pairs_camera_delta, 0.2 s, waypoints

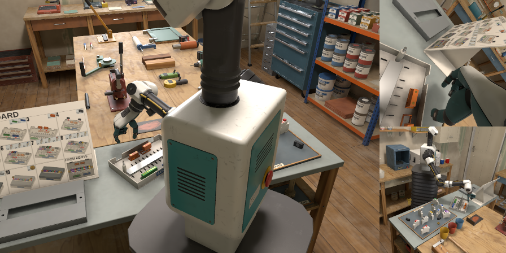R -260 48 1292, -3 77 64, -90 26 -35, 33, tips 15 13 125, 15 80 125, 7 43 74, -10 40 66, -21 39 60. Base. Camera 812, -1 -85 -53

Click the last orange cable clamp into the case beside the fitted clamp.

position x=+34 y=-10 z=+10 rotation rx=+1.4 ry=-9.6 rz=-4.4 grip=-1 thumb thumb_x=+0 thumb_y=+0 thumb_z=+0 middle middle_x=+0 middle_y=+0 middle_z=+0 ring ring_x=+0 ring_y=+0 ring_z=+0 little little_x=+0 little_y=+0 little_z=+0 | base forward=+0 left=+0 turn_left=+0.0
